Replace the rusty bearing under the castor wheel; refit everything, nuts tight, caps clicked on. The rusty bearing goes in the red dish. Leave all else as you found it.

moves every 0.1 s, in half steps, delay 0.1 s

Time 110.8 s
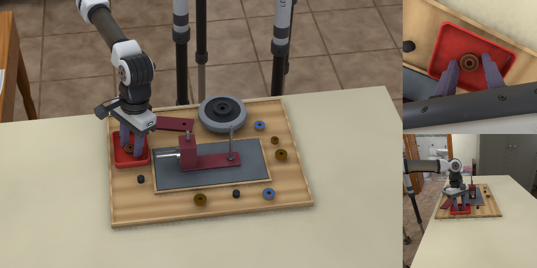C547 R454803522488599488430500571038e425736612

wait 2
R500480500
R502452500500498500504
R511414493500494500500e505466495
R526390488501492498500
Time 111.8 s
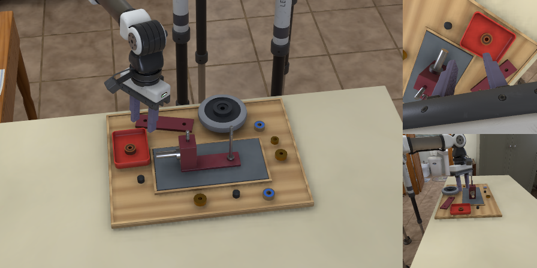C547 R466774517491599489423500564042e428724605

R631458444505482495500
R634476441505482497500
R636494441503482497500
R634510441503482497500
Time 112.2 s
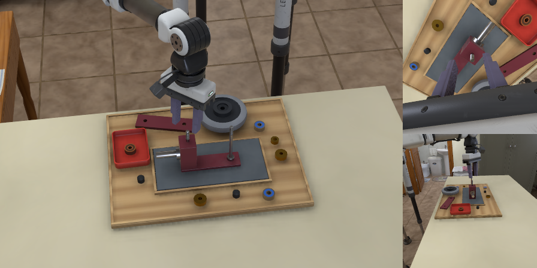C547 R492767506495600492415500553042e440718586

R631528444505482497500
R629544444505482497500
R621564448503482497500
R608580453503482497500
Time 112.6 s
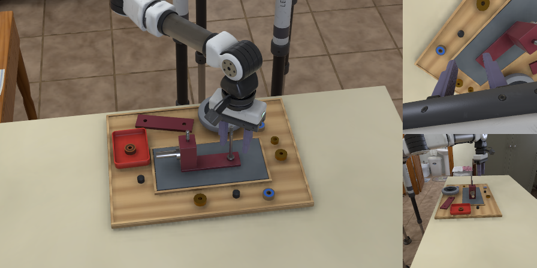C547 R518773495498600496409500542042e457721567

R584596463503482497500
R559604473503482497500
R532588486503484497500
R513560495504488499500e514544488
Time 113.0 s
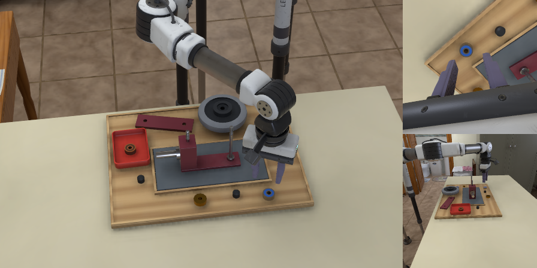C547 R534792488500600499405500530042e471730555

R501528498502492500500e501526498
Re500508500
hold
hold
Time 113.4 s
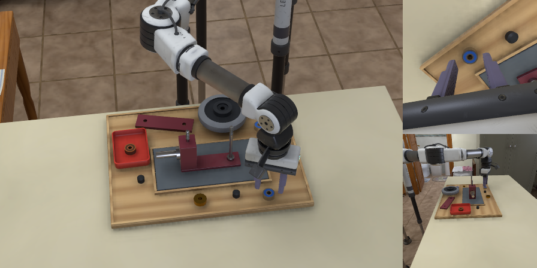C547 R535797488500600501403500526042e473736554

hold
hold
R500510500
R500522500
R500530500
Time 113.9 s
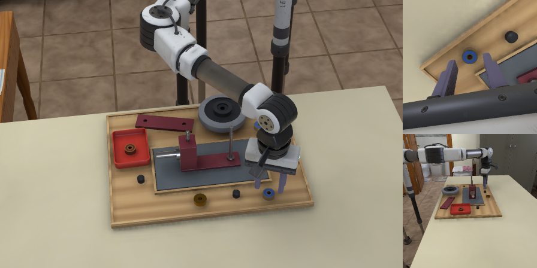C547 R535798488500600500403500526042e473736554

R500528500
R500522502
R500514502
R500506500
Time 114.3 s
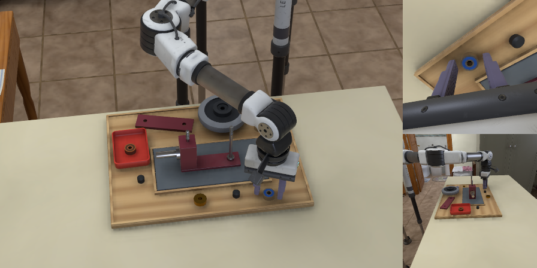C547 R535803488500600501403500526042e473738554

hold
R502500500500500500460
R502500500500500500460
R500500500500500500460
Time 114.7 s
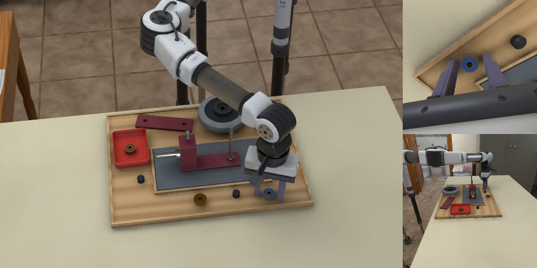C547 R535804488500600501403500526042e473739554

hold
R500500500500500500472
hold
hold
hold
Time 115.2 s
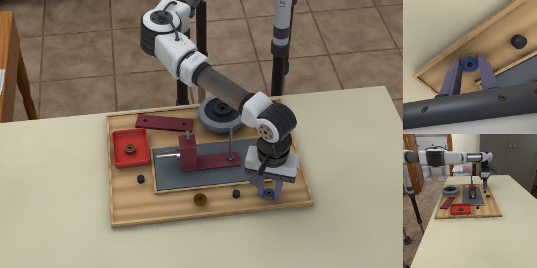C547 R535804488500600501403500526026e473739554

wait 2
R500484500
R499466502500502500500
R489438513500514500500
R476418528500526500500
R459402543500540500500
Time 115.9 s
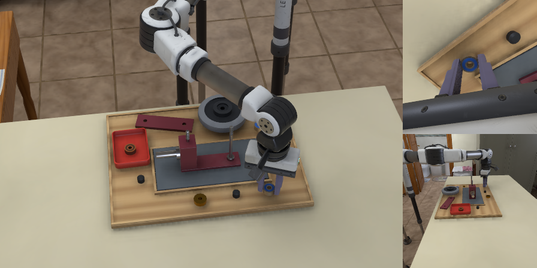C547 R534798489500600501404500529026e472736554

R450396555500548498500
R443396563501554498500
R442400567502554500500
R444410565502554500500e448450556
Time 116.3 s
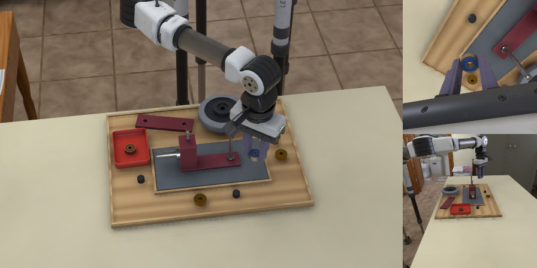C547 R525778498501600499418501557026e461724563

R449424560502552500500
R459450545502546500500
R474472529502536500500
R489490513502522500500
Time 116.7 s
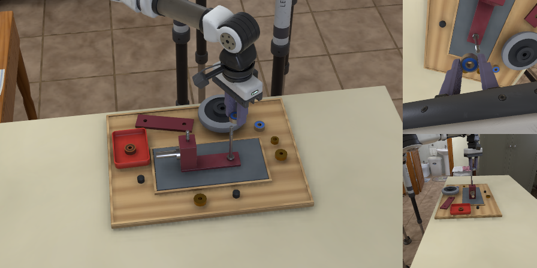C547 R515762510501600499442501582026e451715574

R495496505
hold
hold
hold
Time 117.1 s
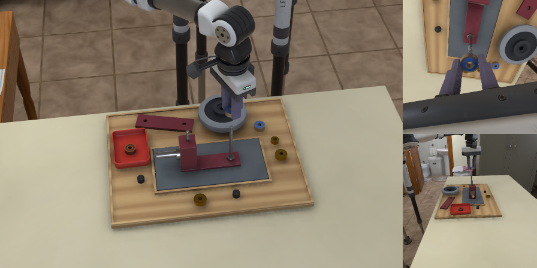C547 R513761512501600500450500587026e450713576

R502518501
R505536503
R503548503
R500544502
R500536502
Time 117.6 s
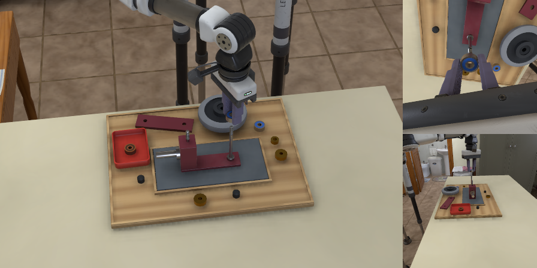C547 R514766512501600500450500587026e449716576

R502528500500498500500
R500522500500482500500
R500520500500462500500
R500518500500438500500
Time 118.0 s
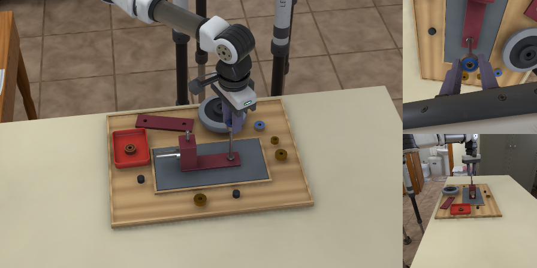C547 R514772512501600500447500585026e448719575

R500518500500418502500
R500516500500410502500
R500514502500416500500e497528495
R502512501502444500500
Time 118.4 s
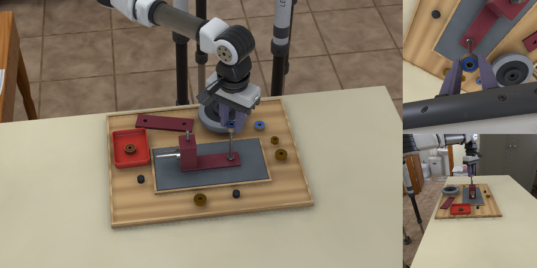C547 R514773512500600500413500549026e448721575

hold
hold
hold
R500506500
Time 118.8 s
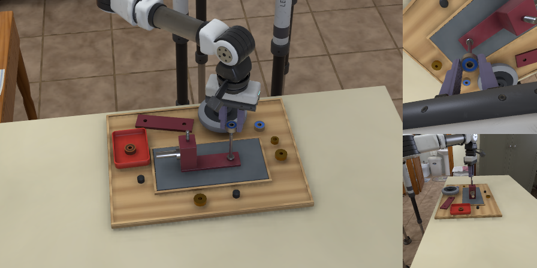C547 R514774512500600500404500527026e448724574

R500502500502498500511
R500500500
hold
hold
hold
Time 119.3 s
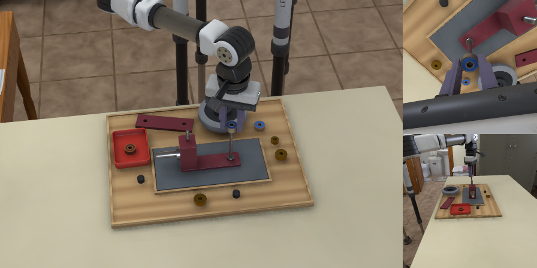C547 R514774512500600501403500526026e448724574

hold
R500498498
R498484492
R497470486
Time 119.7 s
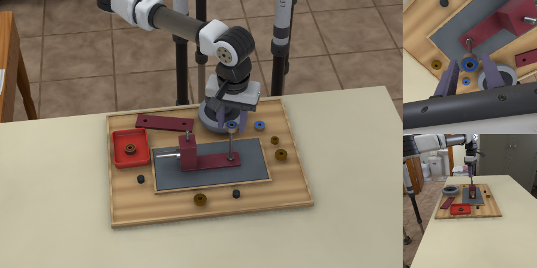C547 R514773512500600501403500526037e448724574

R497472488
hold
hold
R500502500498500500475
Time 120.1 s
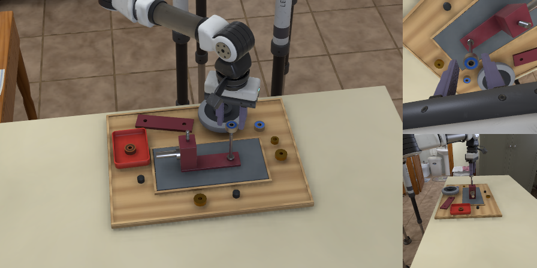C547 R513769510500600501403500526037e449722573

hold
hold
hold
hold
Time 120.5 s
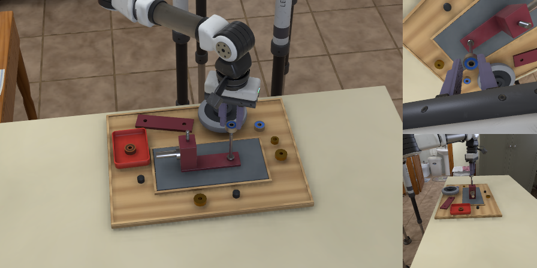C547 R513769510500600500403500526018e449722574

hold
hold
R500510500
R500520500
R500534500
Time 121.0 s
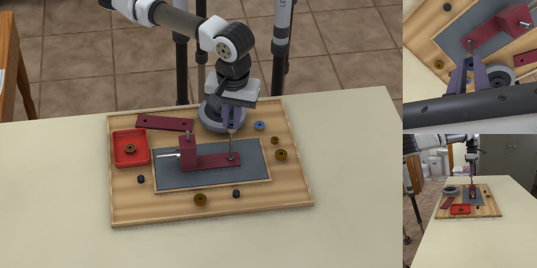C547 R513770510500600500403500526012e449722574

R500542500
R500562500488500503500
R500570500477500506500
R500572500467500510500
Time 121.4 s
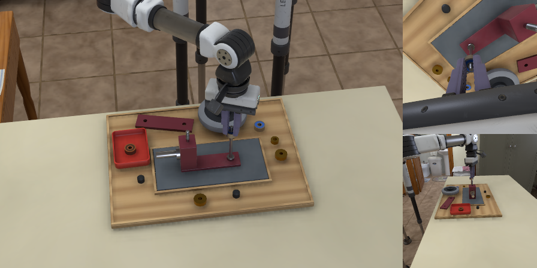C547 R513777510499600494403500526012e448724574

R500574498464500511500
R500574498462500511500
R500572500463500509500
R500564500469498507500
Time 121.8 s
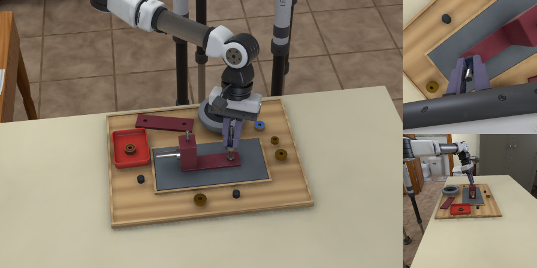C547 R513787510491595469404500527012e444726578

R500558498479498505500
R500550498490500502500
R500540498
R500532500502500500500
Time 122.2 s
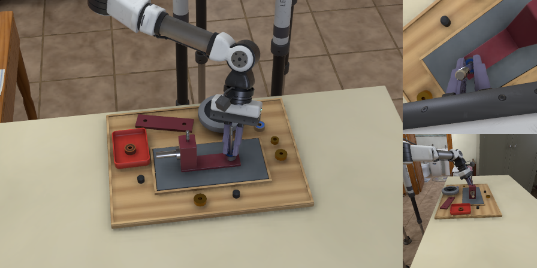C547 R513794510488589455404500526012e442729580

hold
hold
R500516500504500499540
R500500500504500499540
R500484500504500499540
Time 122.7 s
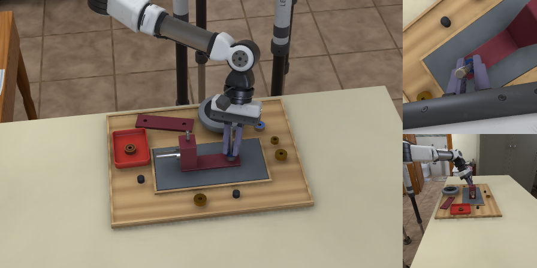C547 R513794510488588455404500526012e442729580

R500470500502500500540
R500456500500500500540
R499452504502500500529
R497450530510500498500
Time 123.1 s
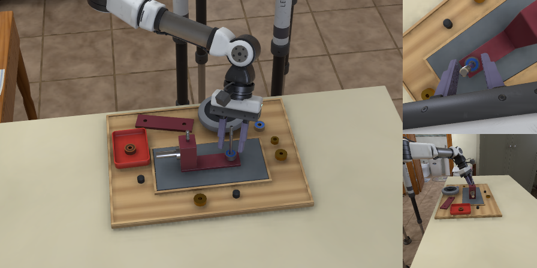C547 R513789510488589456404500526044e442726581

R494454561519500493500
R488468606531500491500
R487486635538500489500e464502556
R486512645541500490500e462518556
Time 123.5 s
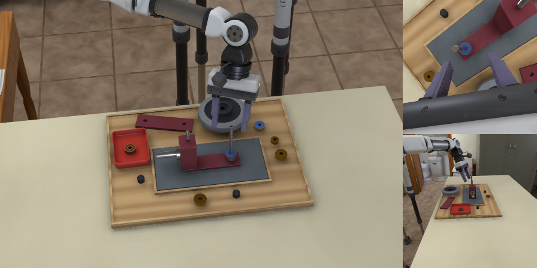C547 R512780522492594467404501526058e438722587

R487530633541500490500
R492538595537500491500
R497536554531500493500
R499524523
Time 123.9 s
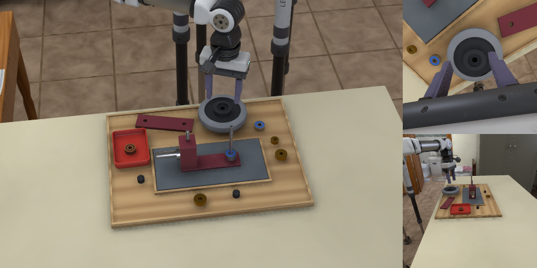C547 R509783547498600492403500526058e432726596

R500512508508500498500
hold
hold
hold
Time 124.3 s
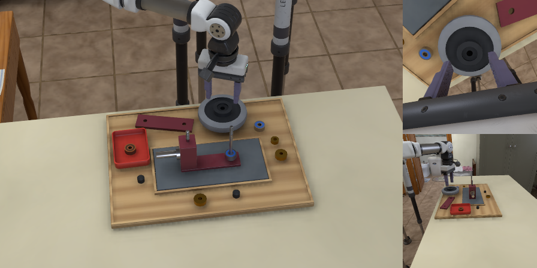C547 R509787550500600500403500526058e431728596

R500516500
R500532500
R500542500
R500540500
R500532502
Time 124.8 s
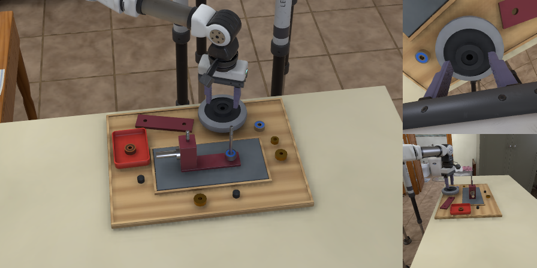C547 R509792550500600500403500526058e431730596

R500520500
R500510500
hold
hold
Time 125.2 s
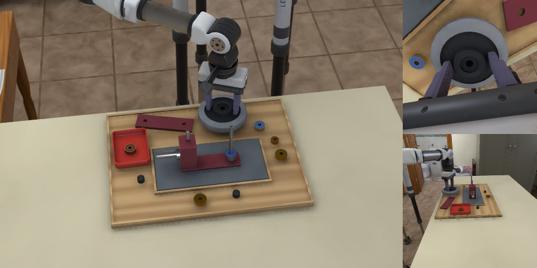C547 R509796550500600500403500526058e431732595

R500500500500500500460
R500500500500500500460
R500500500500500500460
R500500500500500500460
R500500500500500500460
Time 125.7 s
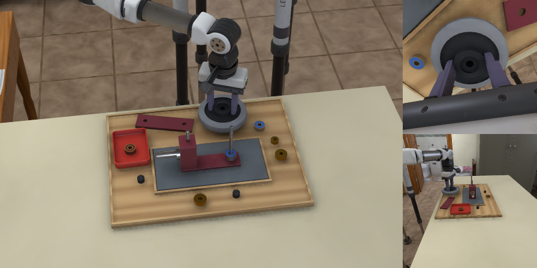C547 R509796550500600500403500526044e431732595

R500500500500500500490
R500500500500500500490
R500500500500500500490
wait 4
R500480500
R500456498
R500420490500496500500
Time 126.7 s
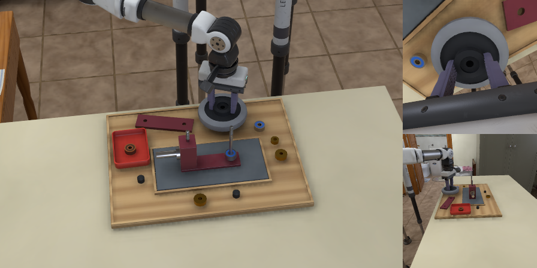C547 R509794550500600500403500526044e431732595

R503394477500490500500
R505382453500484500500e521456476
R509390428500482500500
R512410403500480500500
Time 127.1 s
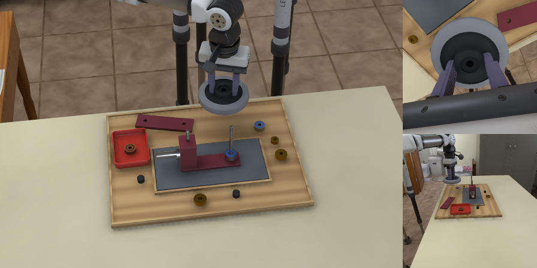C547 R510774543500600501402500518044e434723594

R512428388498480500500
R513454384498480500500
R513474390498480500500
R509496416498482500500
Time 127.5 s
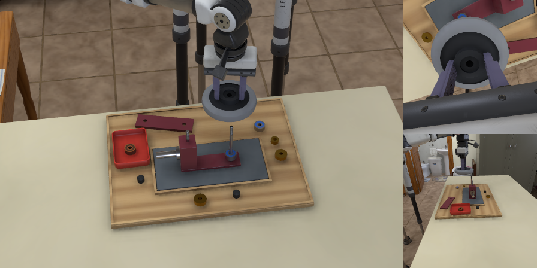C547 R513761522501600501400501504044e443718581

R504506448498486500500
R501508477498492500500
hold
R500500498
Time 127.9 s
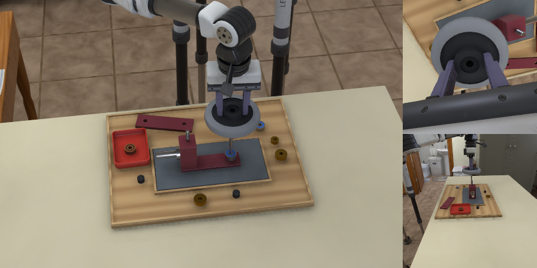C547 R514761512501600500400501496044e449719574

hold
hold
R499506502
R499512502
R498518500
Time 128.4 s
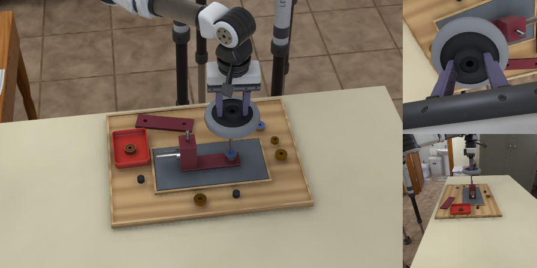C547 R514762512501600500400501496044e449719574

R500520500
R500524500
R500522502
R500514500
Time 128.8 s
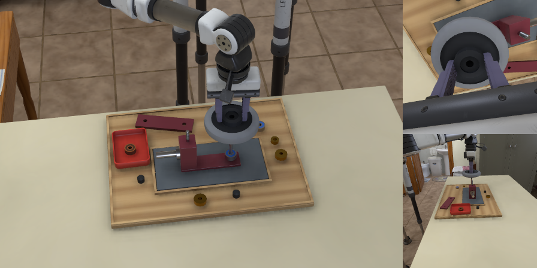C547 R513767512501600500400501496044e449721574

R500504500
hold
hold
R500514500
R500534500
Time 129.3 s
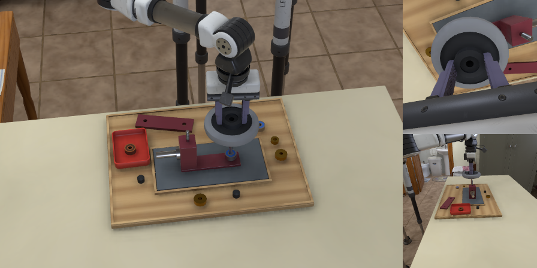C547 R513768512501600500400501496044e448722574

R500554500
R500562502
R500562502
R500554502500496500500e495536497
